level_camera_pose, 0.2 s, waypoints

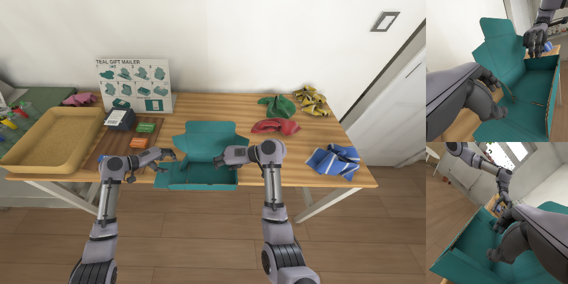R 46 614 346, -36 92 15, -93 -36 -1, 45, tips 15 16 124, 23 76 125, 5 76 125, -11 40 66, -27 37 59. L -191 637 373, 54 84 8, -56 42 -71, 45, tips 15 -17 124, 23 -77 125, 5 -77 125, -11 -40 66, -27 -37 59. Base. Head 0 52. Camera 1529, 0 79 62, 100 0 0
R511653337464592515407464499045t500500500i500500500m500500500r500500500l500500500 L452659343554584508444542429045t500500500i500500500m500500500r500500500l500500500 B500500500 E500500

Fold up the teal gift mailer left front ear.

R504660337458589517409458499045r500501500l500501499 L452659344551585508441542431045m500499500
